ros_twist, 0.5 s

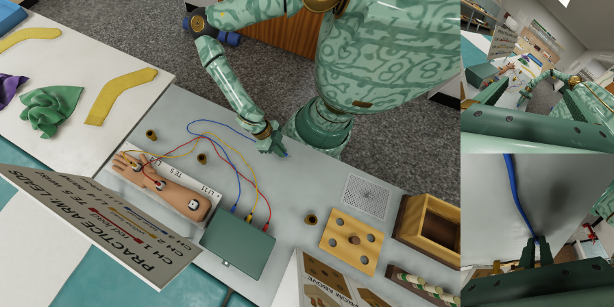R 325 -217 16, 14 66 -74, -98 20 0, 11. L 496 118 417, -17 -98 -7, -89 12 44, 110. Base. Camera 656 -313 737, -36 -12 -93, -24 97 -3

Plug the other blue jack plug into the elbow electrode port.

right_twist: {linear: {x: 0.004, y: 0.045, z: 0.115}, angular: {x: -0.13, y: 0.02, z: 0.06}}
right_gripper: {position: 0.000}
left_twist: {linear: {x: 0.000, y: 0.000, z: 0.000}, angular: {x: 0.00, y: 0.00, z: 0.00}}
left_gripper: {position: 0.110}
cmd_vel: {linear: {x: 0.000, y: 0.000}, angular: {z: 0.000}}
